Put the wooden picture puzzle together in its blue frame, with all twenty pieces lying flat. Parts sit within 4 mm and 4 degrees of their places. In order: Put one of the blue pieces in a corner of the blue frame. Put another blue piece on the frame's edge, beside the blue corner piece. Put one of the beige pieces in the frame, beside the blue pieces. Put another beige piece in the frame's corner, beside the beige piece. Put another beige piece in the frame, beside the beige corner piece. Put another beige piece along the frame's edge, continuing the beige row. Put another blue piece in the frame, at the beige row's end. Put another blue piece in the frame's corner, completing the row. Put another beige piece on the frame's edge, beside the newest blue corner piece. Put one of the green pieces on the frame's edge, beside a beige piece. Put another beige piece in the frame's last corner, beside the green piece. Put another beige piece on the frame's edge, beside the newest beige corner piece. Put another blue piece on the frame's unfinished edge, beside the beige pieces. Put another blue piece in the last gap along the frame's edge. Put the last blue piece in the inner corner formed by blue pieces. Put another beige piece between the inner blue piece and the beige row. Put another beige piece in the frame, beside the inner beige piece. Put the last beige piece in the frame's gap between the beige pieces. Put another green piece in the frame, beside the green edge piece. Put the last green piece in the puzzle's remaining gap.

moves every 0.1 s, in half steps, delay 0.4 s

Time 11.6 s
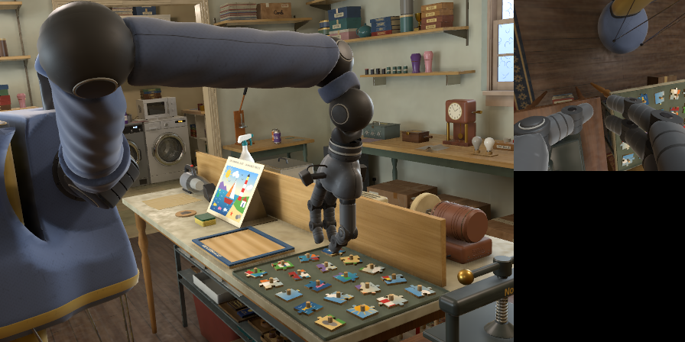C511 R531588494485596524470473591016t500480676i515519678m485519678e446490423

R478546538505500503500e520550490
R477540536503498503500e521546492
R478536533503498503500e522540496
R480532533504500505500e517536493
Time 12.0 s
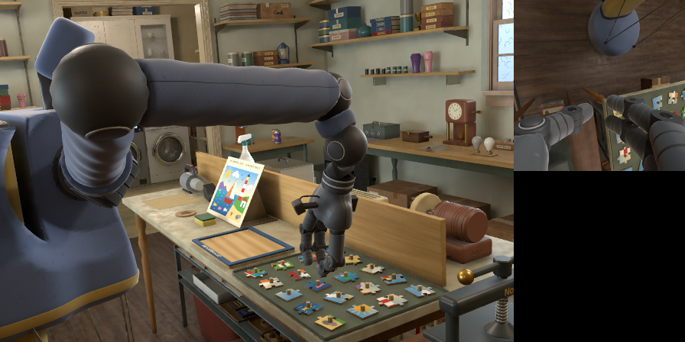C511 R525602502480594528473467590016t500480676i515519678m485519678e450503418

R482526530503500503500e513530494
R485522527502498501500e514526498
R486516523502500501500e513524501
R489512518502500501500e505518496
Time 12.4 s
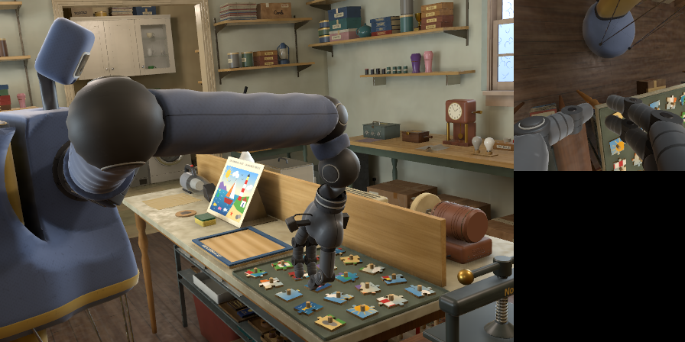C511 R521612509477592531473464589016t500480676i515519678m485519678e454514416

R491508513e506510500
R494504508e504506501
R495500504
hold
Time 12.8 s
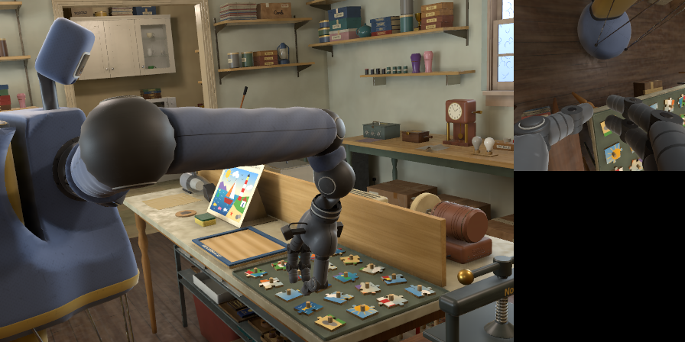C511 R518617515475591532474461589016t500480676i515519678m485519678e457520415

hold
hold
hold
hold
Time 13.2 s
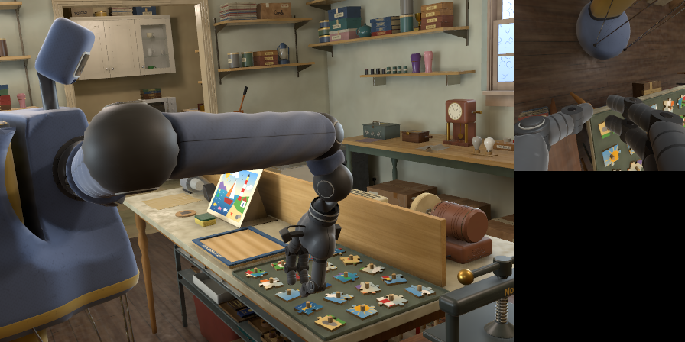C511 R517618516475591533474461588016t500480676i515519678m485519678e458522415

R494496502
R494494502
hold
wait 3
R497500503
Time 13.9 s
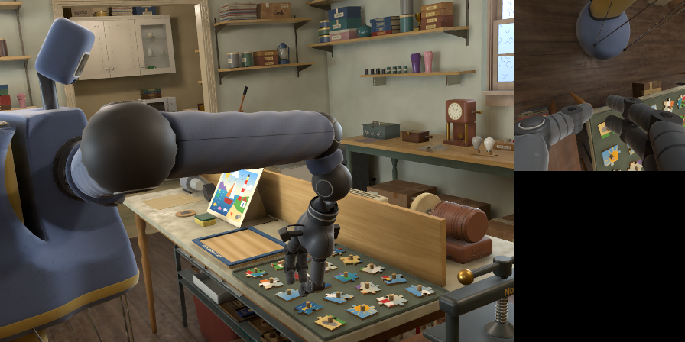C511 R517618516475591533474461588016t500480676i515519678m485519678e457521415

R497500505501500502500
R495502506
R496506507e506512500
R495508510e508518500
R496508514502498499500e508516500
R494508516502498501500e513520502
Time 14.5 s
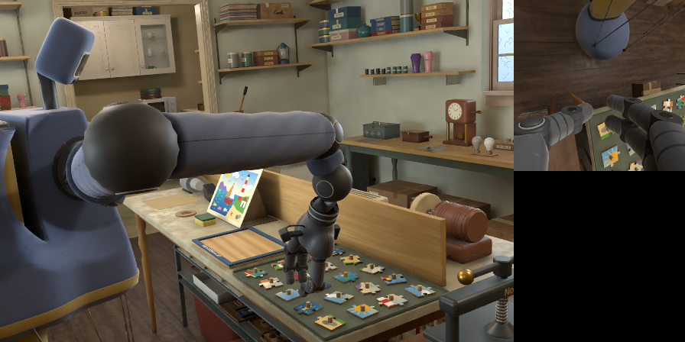C511 R517618517474591533474461588016t500480676i515519678m485519678e458522415

R493512519e515524502
R493514521e515526502
R492514523501498502500e520526503
R493516525502498501500e521528507
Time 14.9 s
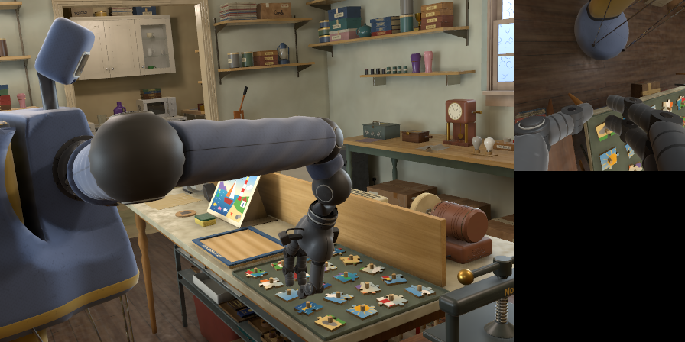C511 R516620519474590534473460588016t500480676i515519678m485519678e460525415

R493518527502498501500e521528507
R492516529e521528508
R491516534500496500500e527528509
R489518534500496500500e528530511
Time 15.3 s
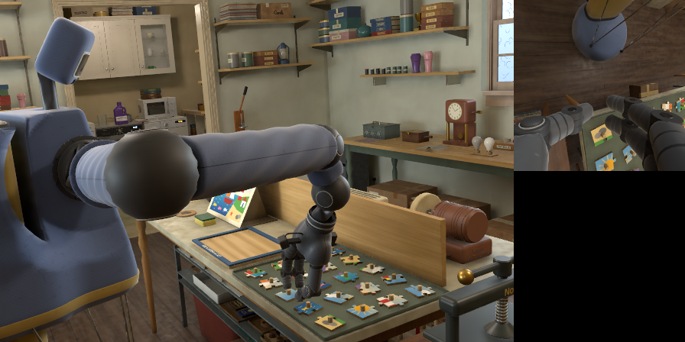C511 R515624524472590534473459587016t500480676i515519678m485519678e464531416

R490518536500496500500e527530509
R490516536501496502500e531530512
R491516540500496500500e534530515
R491516540500494500500e534526515
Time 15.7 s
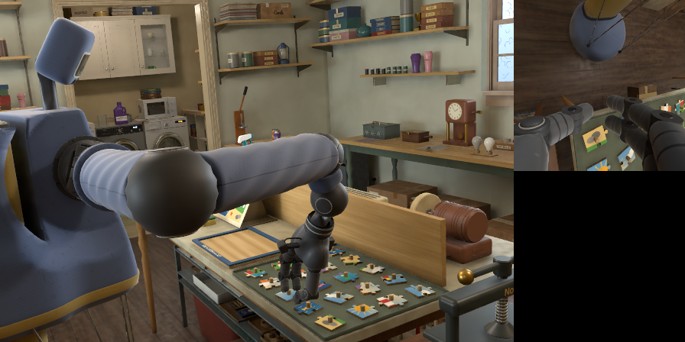C511 R514629530471589534472458586016t500480676i515519678m485519678e469537417

R487514541500494500500e534528517
R489512543499494498500e536528517
R490510545499494496500e537518521
R487512543498494499500e541520526
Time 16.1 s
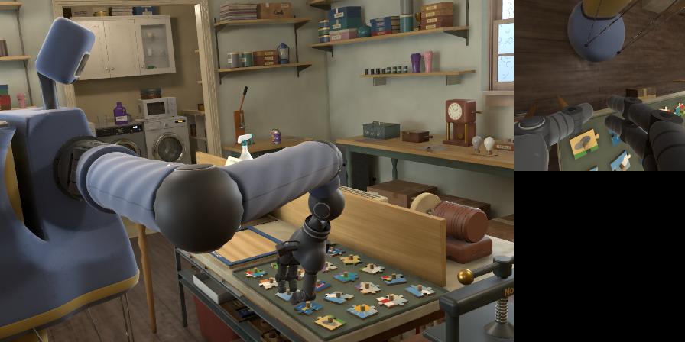C511 R512633539469589533469458585016t500480676i515519678m485519678e477544421

R489508543498494499500e539518528
R491506540499494496500e536514523
R490506538498492494500e534510525
R492502538496492495500e539504533
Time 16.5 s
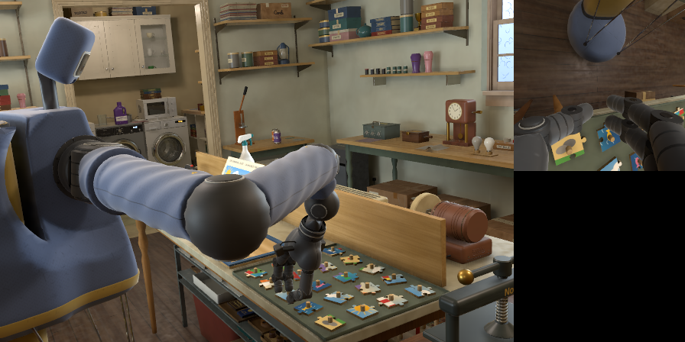C511 R510637548468590531465459584016t500480676i515519678m485519678e486550426

R490502536494494495500
R492500538496494495500
R493500535496492493500
R494498531496492493500
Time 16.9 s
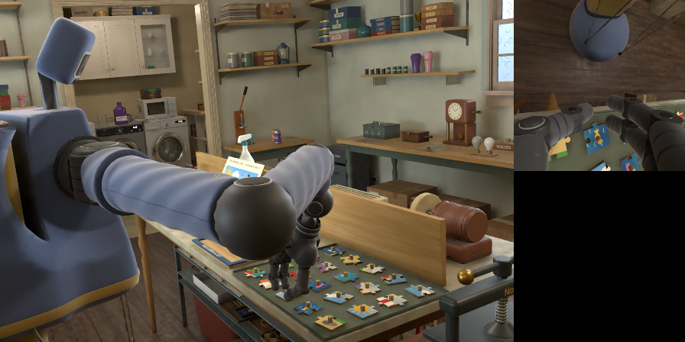C511 R509639557469591527459461583016t500480676i515519678m485519678e495553433

R496496528496494493500
R497496526493494492500
R498494521493494492500
R498492521495494491500
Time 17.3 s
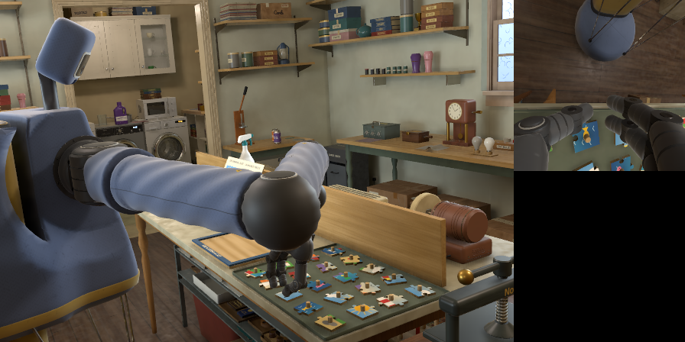C511 R508640565471593522453466581016t500480676i515519678m485519678e504553441

R499492519495494491500
R501492516493494492500
R503492516493494490500e523466529
R503490512493496490500e517422524
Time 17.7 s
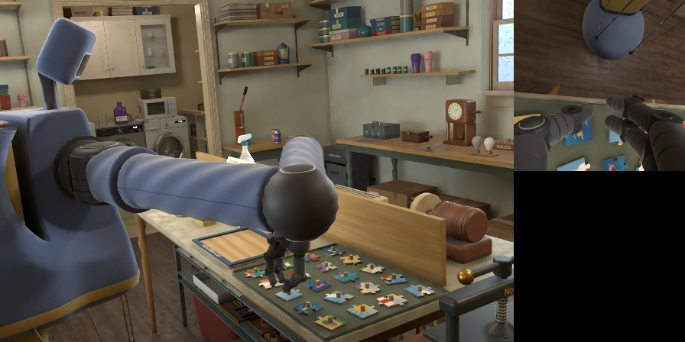C511 R508639570476596517447472580016t500480676i515519678m485519678e512553449

R505488511493496490500e517416530
R507486510492496486500e519422536
R511482509491496484500e518428534
R512480507489496484500e519432536
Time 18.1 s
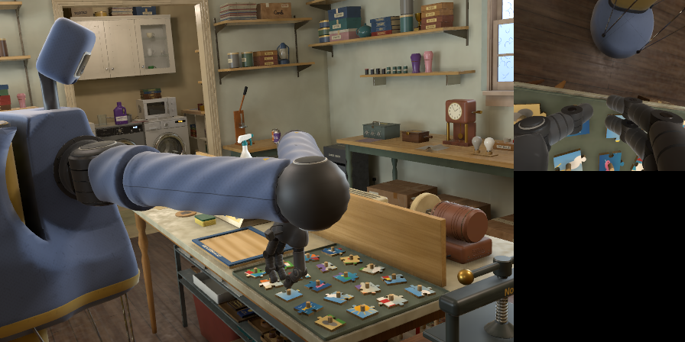C511 R509638573481597513443478579016t500480676i515519678m485519678e518551456

R512482505492496486500e513448532
R509486504493496490500e510466520
R504488501495498491500e505476517
R504490501496498493500e503480512
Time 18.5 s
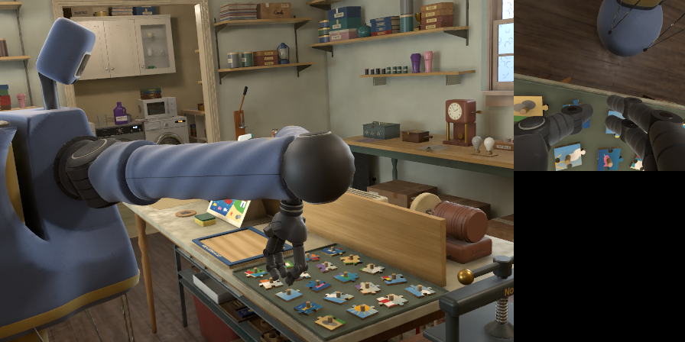C511 R510637575487599509440485579016t500480676i515519678m485519678e521541461

R504490501496498493500e504484505
R502490501496500495500e502488508
R502490501496500495500e502488506
R502492499e499492502
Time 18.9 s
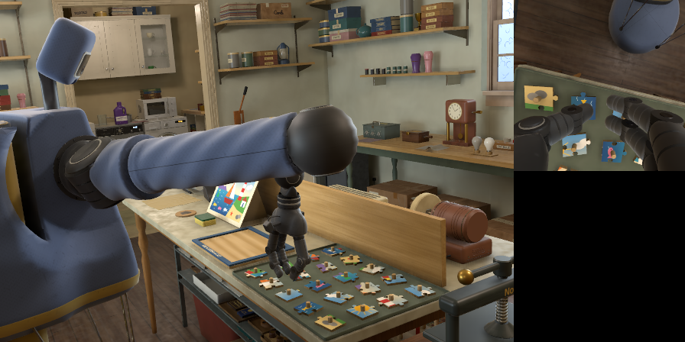C511 R513635575494600504437493578016t500480676i515519678m485519678e524532467

R500494500499498496500
hold
R498496501499500498500
hold
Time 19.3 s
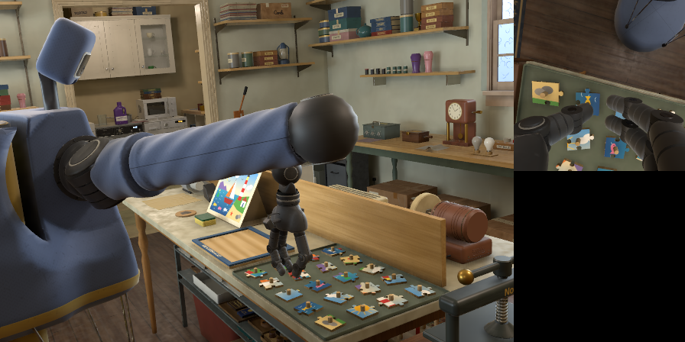C511 R514633576498600501437498577016t500480676i515519678m485519678e525527470

R498496501
hold
hold
R502506501
R509516504
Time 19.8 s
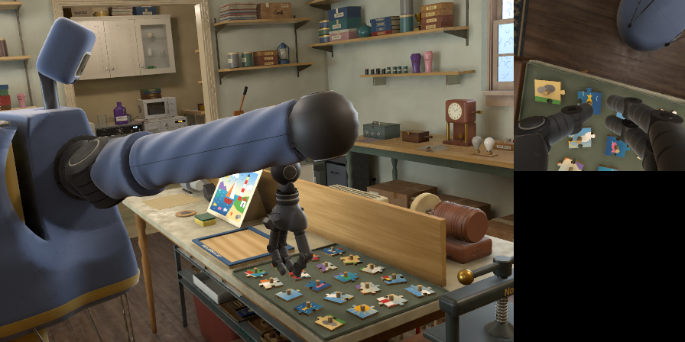C511 R515633575499600501436499577016t500480676i515519678m485519678e525526471

R512524507
R514528506
R517530508
R517532508e504506507
R517530508e504506507
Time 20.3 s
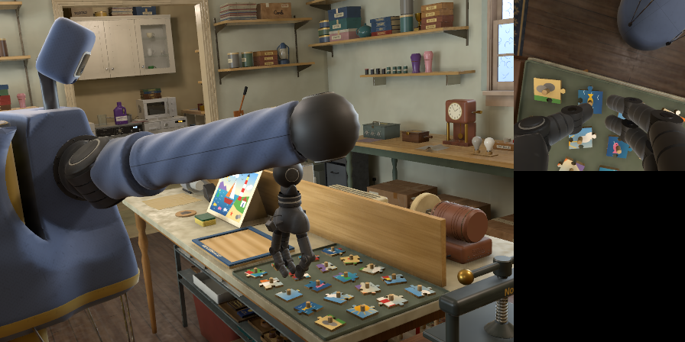C511 R516635576499600501436499577016t500480676i515519678m485519678e526527471

R517528508
R514524504
R509518504
R505508503
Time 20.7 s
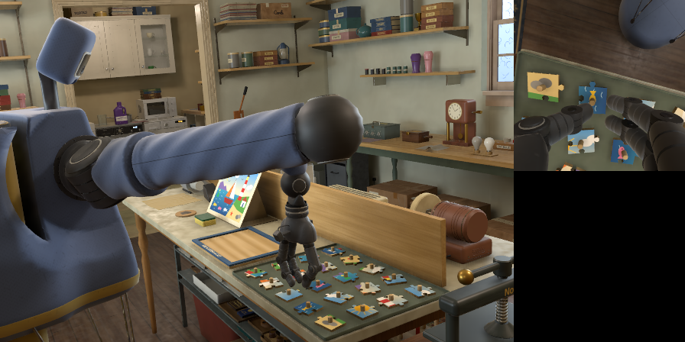C511 R521643577499600500436499577016t500480676i515519678m485519678e528528474

hold
hold
hold
R503500495
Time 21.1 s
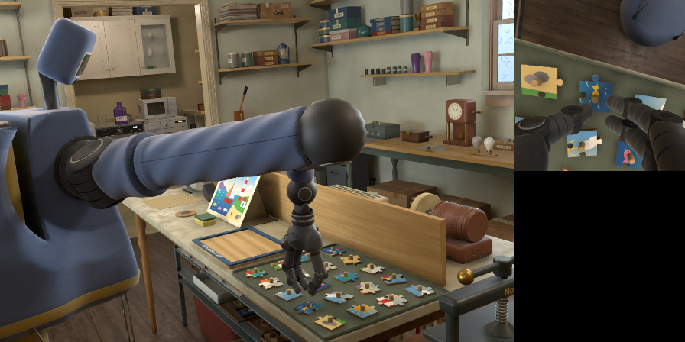C511 R524648578499600501436499577016t500480676i515519678m485519678e529530476

R509504489
R506512492
R499518498
R496514501
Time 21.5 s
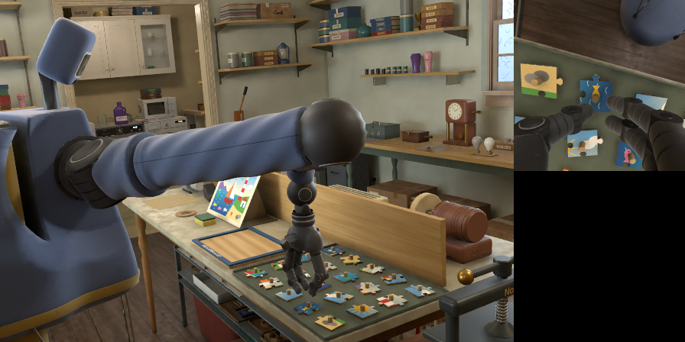C511 R524649578500600501436499577016t500480676i515519678m485519678e529530476

hold
R498506501
R498514501
R496516501
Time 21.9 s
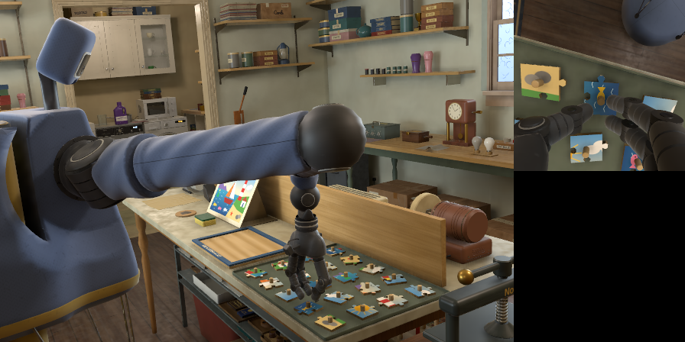C511 R526652577499600501436499577016t500480676i515519678m485519678e529532475

R496512501
R498508501
R498504501t500503500i500496500m500496500
Rt500504500i500495500m500495500
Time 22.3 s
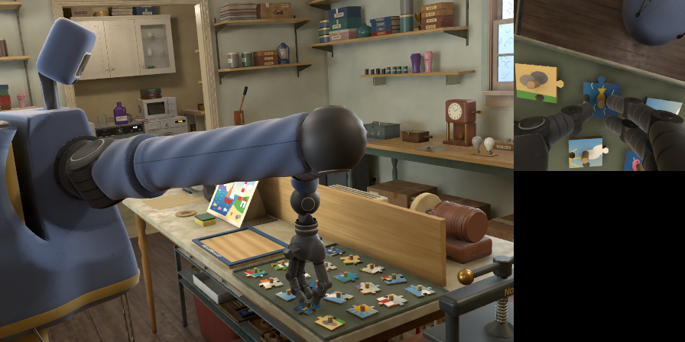C511 R526655577499600501436499577016t500480676i515519678m485519678e529533475

Ri500495500m500495500
Rt500504501i500495500m500495500
Rt500504501i500499500m500495500
Rt500505500m500495500
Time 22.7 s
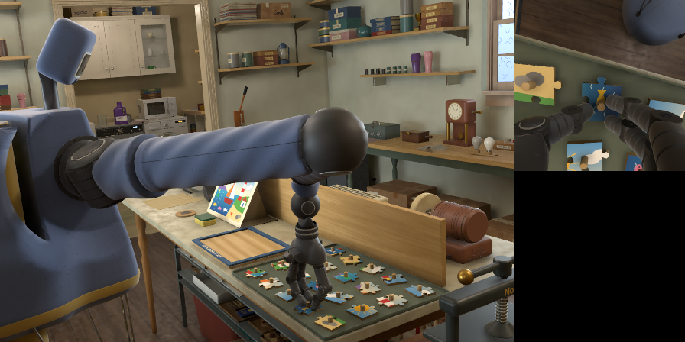C511 R526657577500600501436499577013t500481676i515517678m485517678e530534476

Rt500506500m500495500
Rt500502499i500497499m500499499
Rt500503498i500494498m500498499
Rt500504497i500493497m500498498
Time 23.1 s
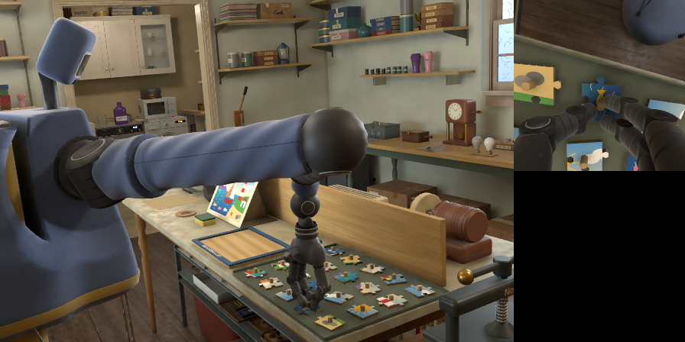C511 R526657577500600501436499577005t500486677i515515679m485511678e530534476

Rt500505498i500493498m500498499
R498494501
R498488501
R498480501e495492491
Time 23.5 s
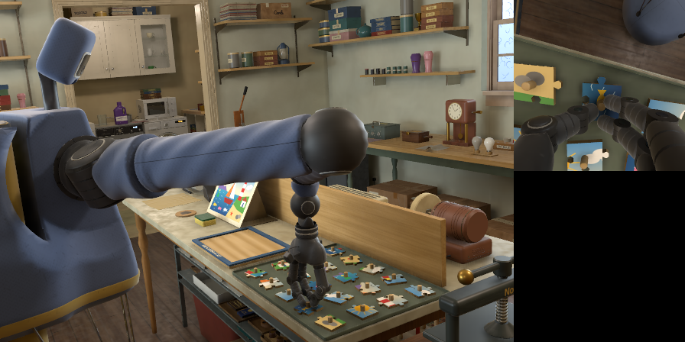C511 R526657577500600501436499577001t500488676i515515679m485508678e530534476

R498474499
R496472501
R496476501
R498482501
